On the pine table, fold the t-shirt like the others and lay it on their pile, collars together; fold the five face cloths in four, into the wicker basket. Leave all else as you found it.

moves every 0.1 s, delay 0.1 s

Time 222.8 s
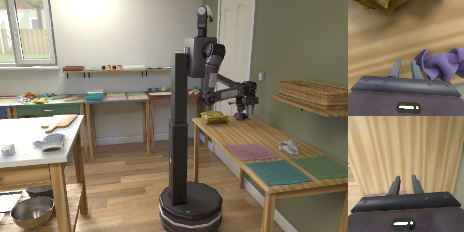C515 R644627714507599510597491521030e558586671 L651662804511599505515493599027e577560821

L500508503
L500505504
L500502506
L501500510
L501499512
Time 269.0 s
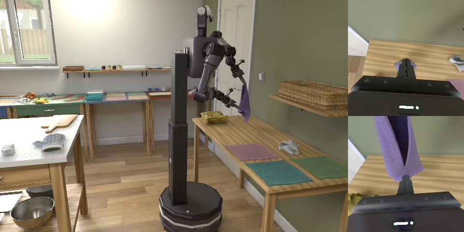C515 R635626763580553529535499406000e547583675 L646576772560579513521500402001e592485826

hold
hold
hold
hold
hold
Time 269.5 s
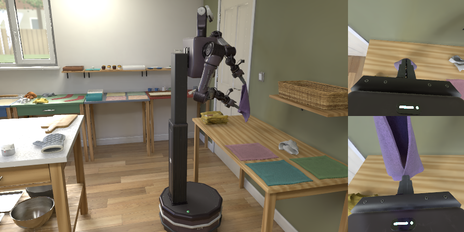C515 R635626763580553529535499406000e547583675 L646576772560579513521500402001e592485826

hold
hold
hold
hold
hold
R495497498501500500540 L499499498499499500500
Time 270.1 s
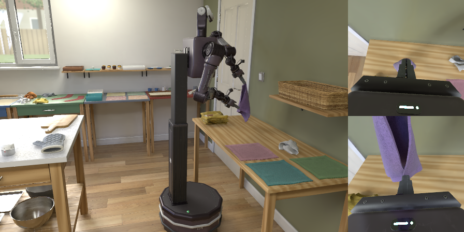C515 R635626763580553529535499406000e547583675 L646576772560579513521500402001e592485826

R490493497501500500540 L499499498498498499500
R485490495500499500540 L499499498498496499500
R481486493500499500540 L498499499497495499500
R479486492500499500540 L499499498496494499500
R481487492500498500533 L499499499495494499500
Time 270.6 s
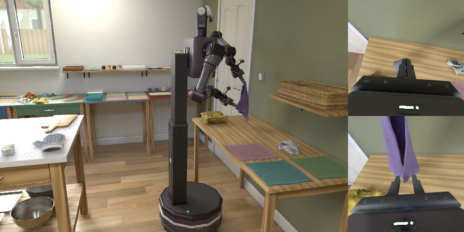C515 R628621761579553530536500407039e543583672 L646576772560579513527495404001e592486826

R486491493500498500500 L499499499495494499500
R490494493500498500500 L499499499495493499500
R493496493500498499500 L500500499494491498500
R494497493501497499500 L500500498493491498500
R495498491501497499500 L499499498493491498500
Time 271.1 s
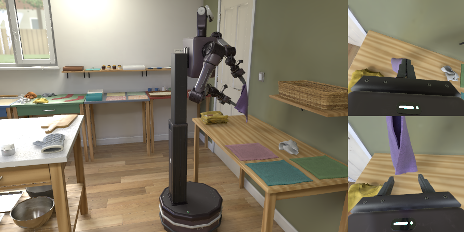C515 R622618757578553534540500408065e540581666 L646576772560579513541484410001e592487827

R495498490500498499500 L498498499493490498500
R496498490500498499500 L498499499493490499500
R497498490501497499500 L499499499493491499500
R498499489501497500500 L500499499493491498500
R499499487500497500500 L499499498493490498500
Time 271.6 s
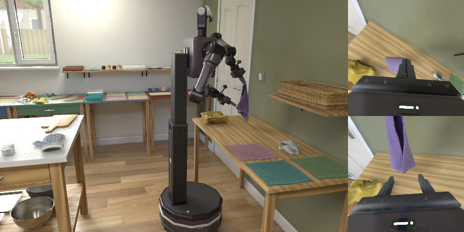C515 R620617753577551538545500410065e539581657 L646576772560579513555471422001e592489828

R499499487500497499500 L499500498493490498500
R499499486501498499500 L499500498493491498500
R500499487501498499500 L499499499493491499500
R501499488500498499500 L499499499494492499500
R501499490500498499500 L499499499495494499500
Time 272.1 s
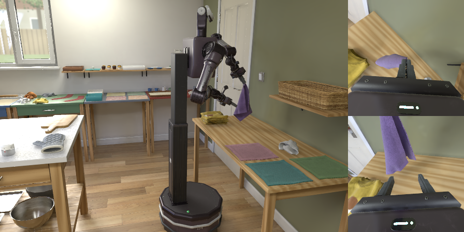C515 R620617746575550542549500413065e541579647 L646576771560579513567460437001e592491828

R500500493 L499499499497496499500
R500499496500499500500
R499499499
hold
hold
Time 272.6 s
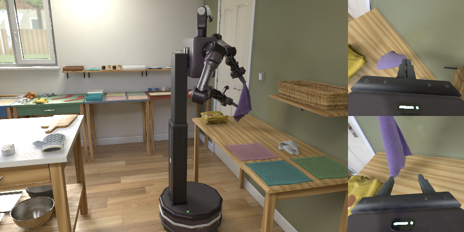C515 R621617743575550544551500414065e542578643 L646576771560579513569457442001e592491828

hold
hold
hold
hold
hold
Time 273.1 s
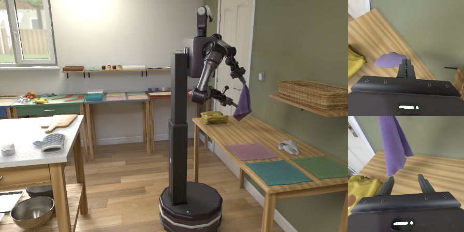C515 R620617744575550544551500414065e542578643 L646576771560579513569457442001e592491828

hold
hold
hold
hold
hold
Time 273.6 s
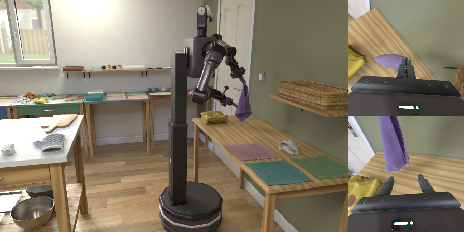C515 R620617744575550544551500414065e542578643 L646576771560579513569457442001e592491828

hold
hold
hold
hold
hold
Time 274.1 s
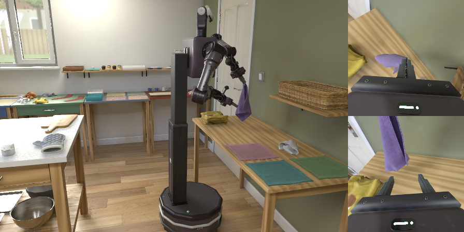C515 R620617744575550544551500414065e542578643 L646576771560579513569457442001e592491828

hold
hold
hold
hold
hold
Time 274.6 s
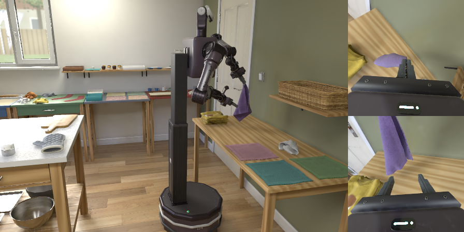C515 R620617744575550544551500414065e542578643 L646576771560579513569457442001e592491828

hold
hold
hold
hold
hold
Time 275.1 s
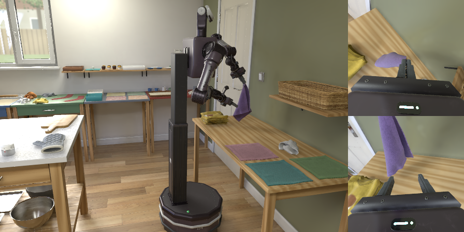C515 R620617744575550544551500414065e542578643 L646576771560579513569457442001e592491828

hold
hold
hold
hold
hold
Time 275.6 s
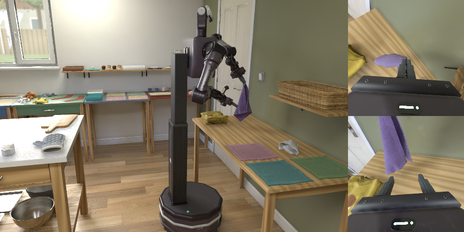C515 R620617744575550544551500414065e542578643 L646576771560579513569457442001e592491828

hold
hold
hold
hold
hold
